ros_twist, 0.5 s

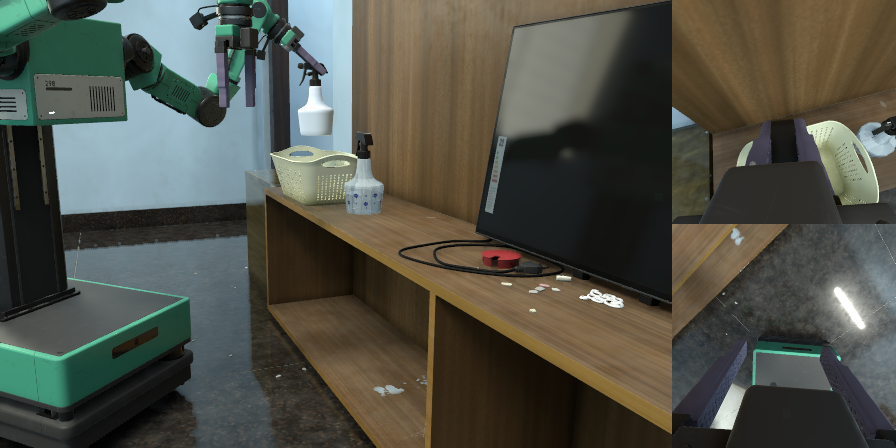R 443 83 708, 0 0 -100, 0 -100 0, 80. L 354 645 786, 61 43 -67, 57 -82 0, 21. Camera 1111 -939 719, -40 89 -21, 91 41 0

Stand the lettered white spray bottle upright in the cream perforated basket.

right_twist: {linear: {x: 0.000, y: 0.000, z: 0.000}, angular: {x: 0.00, y: 0.00, z: 0.00}}
right_gripper: {position: 0.080}
left_twist: {linear: {x: -0.062, y: 0.047, z: -0.036}, angular: {x: 0.01, y: 0.00, z: -0.02}}
left_gripper: {position: 0.000}
